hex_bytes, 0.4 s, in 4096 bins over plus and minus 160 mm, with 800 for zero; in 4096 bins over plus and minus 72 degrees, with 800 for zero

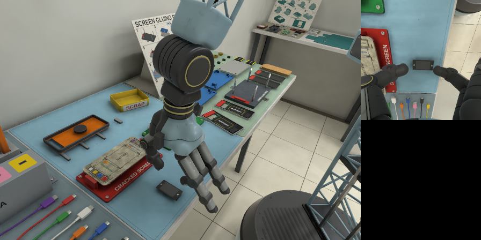R 21 434 411, 0 100 0, 82 0 -58, 53, tips 0 -39 162, 30 124 158, 0 37 164, -30 125 157. Camera 1285, 5 56 83, 100 -10 0

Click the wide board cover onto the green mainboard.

78783F946800800800A6A800800800800800800800800800800800800
